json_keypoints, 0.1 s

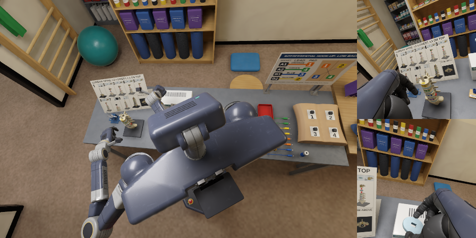R 588 26 298, 29 24 -93, 64 -77 0, 16, tips 16 24 125, 15 67 125, 7 44 68, -10 41 60, -21 40 55. L 423 334 343, 17 -26 -95, -98 0 -17, 30, tips 15 -16 124, 15 -78 125, 7 -43 74, -10 -40 66, -21 -39 59. Base. Camera -98 44 1305, 41 -6 -91, -44 -89 -14
{"right": {"points": [553.9, -3.0, 409.2, 576.8, 39.8, 298.0, 599.8, 12.4, 298.0], "thumb": [16.1, 24.5, 124.5], "index": [15.2, 66.5, 125.3], "middle": [6.8, 43.9, 67.9], "ring": [-9.6, 41.3, 60.3], "little": [-21.5, 40.4, 54.6]}, "left": {"points": [403.3, 365.4, 456.8, 398.8, 333.9, 338.4, 448.0, 334.0, 347.1], "thumb": [15.4, -15.6, 124.2], "index": [15.2, -77.8, 125.2], "middle": [6.6, -43.3, 74.3], "ring": [-9.6, -40.1, 65.7], "little": [-21.2, -38.7, 59.2]}, "base": [0.0, 0.0, 0.000]}

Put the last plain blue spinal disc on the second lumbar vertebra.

{"right": {"points": [553.3, -4.2, 409.5, 581.2, 33.1, 298.4, 594.6, 17.2, 298.4], "thumb": [16.7, 29.5, 123.5], "index": [15.3, 61.2, 124.2], "middle": [6.8, 44.1, 67.6], "little": [-21.0, 40.5, 54.3]}, "left": {"points": [402.7, 364.3, 457.4, 398.2, 333.2, 338.9, 447.7, 333.2, 347.6], "thumb": [15.5, -15.5, 124.1], "middle": [6.6, -43.3, 74.4], "ring": [-9.7, -40.0, 65.7], "little": [-21.0, -38.8, 59.1]}, "base": [2.8, 31.9, 0.109]}
